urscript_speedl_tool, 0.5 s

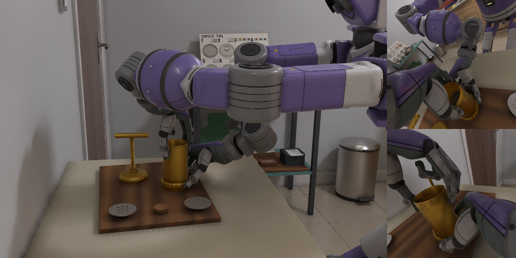R -36 410 1006, -65 63 -43, -55 0 84, 43, tips 16 6 125, 14 85 125, 6 45 63, -10 43 56. L -44 333 1001, 0 100 1, -64 0 -77, 51, tips 18 -12 124, 24 -78 125, 5 -78 125, -10 -43 55. Camera 438, 0 27 96, 100 0 0

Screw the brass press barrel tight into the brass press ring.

speedl(in_tool([0.000, 0.000, 0.000, 0.00, 0.00, 0.00]), a=5) # right
rq_move(127) # right
set_thumb([0.002, -0.067, 0.008]) # right
set_index([-0.009, 0.067, 0.010]) # right
set_middle([0.000, 0.000, 0.000]) # right
set_ring([0.000, 0.000, 0.000]) # right
speedl(in_tool([-0.001, 0.001, 0.000, 0.00, 0.00, 0.01]), a=5) # left
rq_move(103) # left
set_thumb([0.019, 0.067, 0.014]) # left
set_index([0.003, -0.035, 0.004]) # left
set_middle([-0.002, -0.034, 0.007]) # left
set_ring([0.000, 0.000, 0.000]) # left
